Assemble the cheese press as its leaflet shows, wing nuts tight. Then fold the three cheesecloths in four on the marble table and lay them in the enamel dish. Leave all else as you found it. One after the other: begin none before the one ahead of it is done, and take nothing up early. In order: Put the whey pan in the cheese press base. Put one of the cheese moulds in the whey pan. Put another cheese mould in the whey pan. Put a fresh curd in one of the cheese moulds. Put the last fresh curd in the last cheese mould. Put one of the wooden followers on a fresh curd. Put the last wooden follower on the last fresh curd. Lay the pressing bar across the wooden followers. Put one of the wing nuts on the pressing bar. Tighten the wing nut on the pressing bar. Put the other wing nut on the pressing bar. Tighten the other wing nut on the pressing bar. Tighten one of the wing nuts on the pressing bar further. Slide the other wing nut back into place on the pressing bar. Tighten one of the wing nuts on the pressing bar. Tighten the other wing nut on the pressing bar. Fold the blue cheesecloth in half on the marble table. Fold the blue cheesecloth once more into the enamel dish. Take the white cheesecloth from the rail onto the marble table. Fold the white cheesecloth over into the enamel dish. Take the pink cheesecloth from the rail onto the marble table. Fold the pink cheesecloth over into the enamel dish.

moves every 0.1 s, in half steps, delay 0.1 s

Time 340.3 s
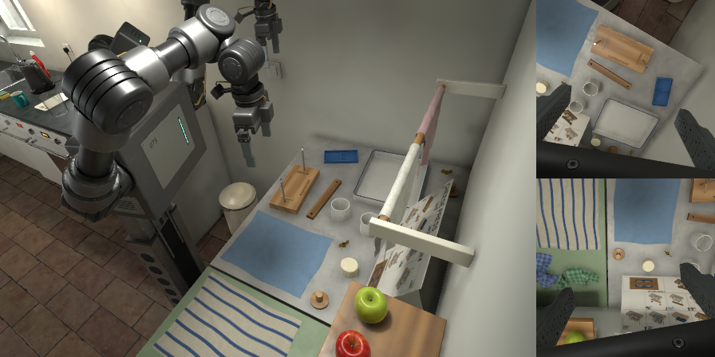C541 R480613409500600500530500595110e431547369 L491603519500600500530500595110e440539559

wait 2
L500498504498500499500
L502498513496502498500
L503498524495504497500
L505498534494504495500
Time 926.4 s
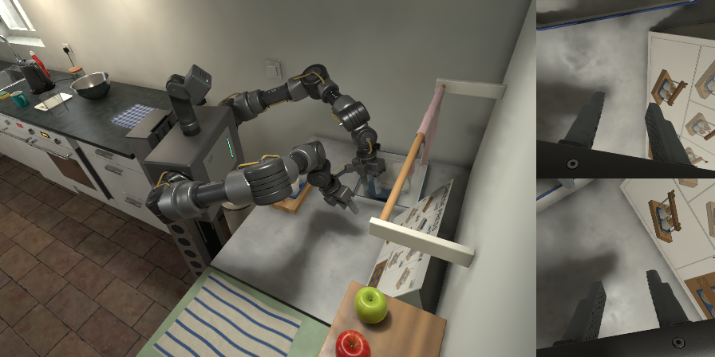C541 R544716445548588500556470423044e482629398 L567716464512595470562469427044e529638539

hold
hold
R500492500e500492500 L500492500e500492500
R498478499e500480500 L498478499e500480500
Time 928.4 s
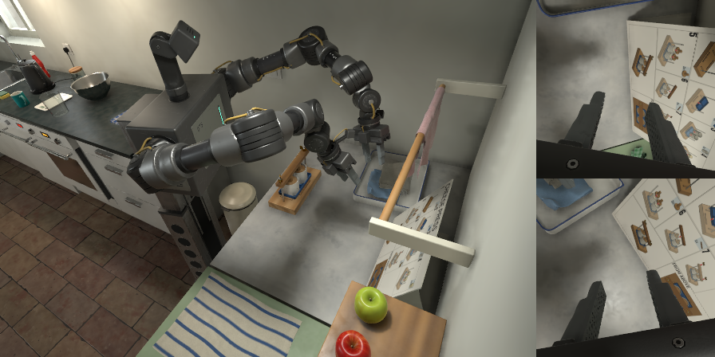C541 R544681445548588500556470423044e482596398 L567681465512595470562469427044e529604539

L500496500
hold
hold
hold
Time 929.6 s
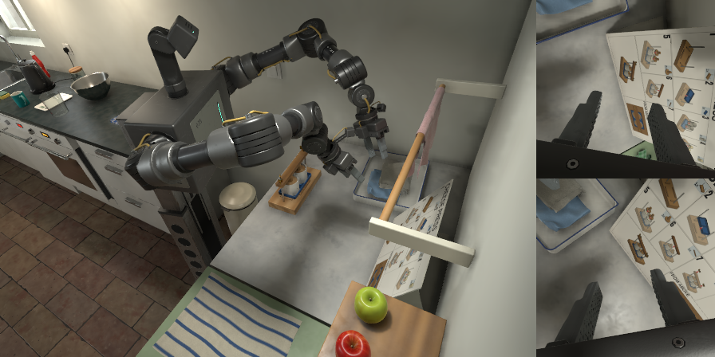C541 R547678444558581505548472417052e480595391 L572678468527589464541456420050e529600548

R514488496511506483500 L519488515497522471500
R514486494513508484503 L519488515495522470503
R514488496513508484500 L519486515495520470500
R512488495513508484503 L518486516497520471503
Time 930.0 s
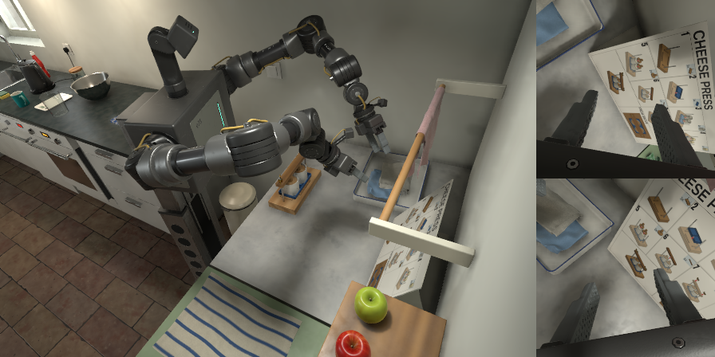C541 R549675443566575508541474413058e479597388 L575676471537583458521448417058e529600554

R513488493513508484500 L518486516497520471500
R514486494513506484503 L519488515497522471503e497506544
R514488494513506484500 L519490515494522472500e496508546
R512490495513508484500 L519488515494522472503e496512546
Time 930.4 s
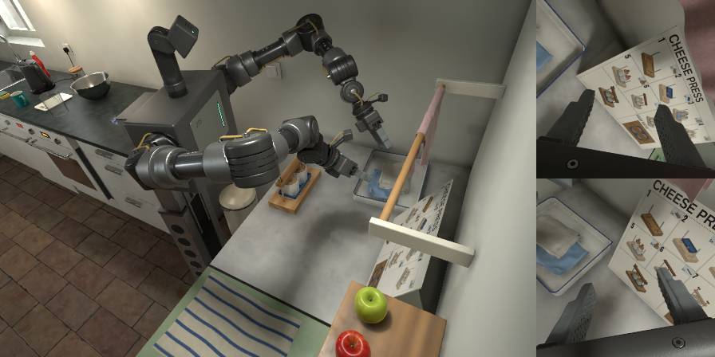C541 R552673442575565511533478408065e478600382 L579673474547572449495444417064e528601565

R512490495512508486500 L518488516496520473500
R514488496511508483505 L518486516497520471503
R514488494511508483500 L519488515495520470500
R513488493513508484503 L519488515495520470503
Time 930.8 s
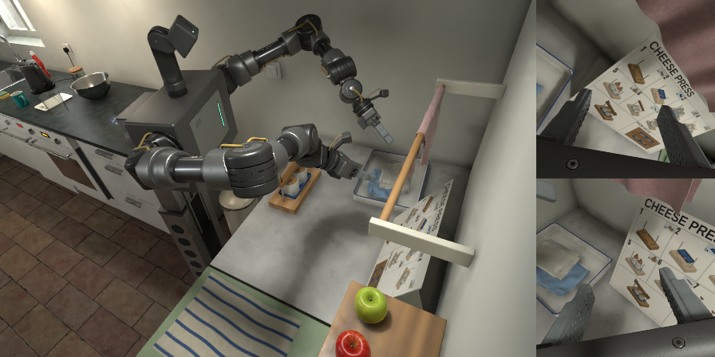C541 R555671441582556512525482405070e477604378 L583670477553561440473446421070e528605574

R513486493513506484500 L521490516495522470500
R512488495513506484503 L519488515497522471500
R513488493513508484500 L518488516497522471500
R514488496513508484503e497516489 L519486515495520470505
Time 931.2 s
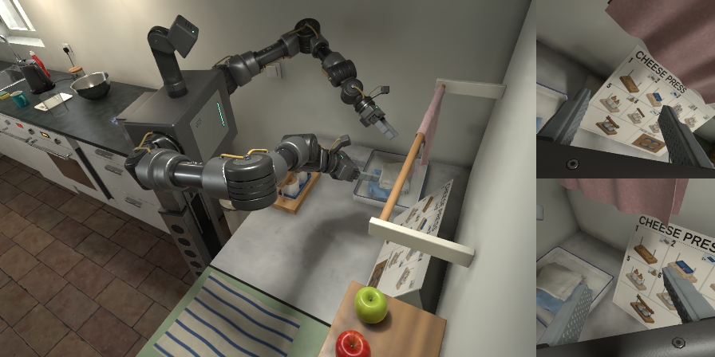C541 R557668440587547512520488403076e476608375 L587669480554550432453451426073e527609580

R514488496513506484500e498518490 L518488516495520470500
R514486496513506484503e498524487 L519488515494520472503
R513488493513508484500e498528487 L519488515494522472500
R513488493513508484503 L519488515497522471503
